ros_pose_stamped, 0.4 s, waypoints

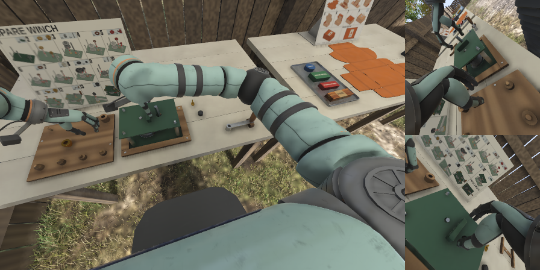R 483 62 134, -1 -1 -100, 99 11 -1, 55, tips 13 6 105, 20 73 106, 5 74 105. L 472 277 86, 0 0 -100, -27 96 0, 26, tips 13 -20 105, 20 -59 106, 5 -59 106. Base. Camera 129 -18 500, 47 -17 -87, -28 -96 4
right_pose: {position: {x: 0.4832, y: 0.0622, z: 0.1341}, orientation: {x: -0.668, y: -0.744, z: 0.007, w: 0.001}}
right_gripper: {position: 0.0552}
right_thumb: {thumb_x: 0.0128, thumb_y: 0.0058, thumb_z: 0.1046}
right_index: {index_x: 0.0196, index_y: 0.0735, index_z: 0.1056}
right_middle: {middle_x: 0.0052, middle_y: 0.0738, middle_z: 0.1053}
left_pose: {position: {x: 0.4721, y: 0.2771, z: 0.0863}, orientation: {x: 0.134, y: -0.991, z: -0.001, w: 0.000}}
left_gripper: {position: 0.0258}
left_thumb: {thumb_x: 0.0127, thumb_y: -0.0202, thumb_z: 0.1048}
left_index: {index_x: 0.0204, index_y: -0.0586, index_z: 0.1057}
left_middle: {middle_x: 0.0053, middle_y: -0.0586, middle_z: 0.1057}
base: {forward: 0.0000, left: 0.0000, turn_left: 0.000}

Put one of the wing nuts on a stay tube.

right_pose: {position: {x: 0.5010, y: 0.0271, z: 0.1345}, orientation: {x: -0.556, y: -0.831, z: 0.004, w: 0.000}}
right_gripper: {position: 0.0294}
right_thumb: {thumb_x: 0.0133, thumb_y: 0.0257, thumb_z: 0.1021}
right_index: {index_x: 0.0192, index_y: 0.0607, index_z: 0.1046}
right_middle: {middle_x: 0.0052, middle_y: 0.0603, middle_z: 0.1037}
left_pose: {position: {x: 0.4722, y: 0.2767, z: 0.0864}, orientation: {x: 0.134, y: -0.991, z: -0.001, w: 0.000}}
left_thumb: {thumb_x: 0.0126, thumb_y: -0.0197, thumb_z: 0.1048}
left_index: {index_x: 0.0203, index_y: -0.0586, index_z: 0.1057}
left_middle: {middle_x: 0.0053, middle_y: -0.0587, middle_z: 0.1057}
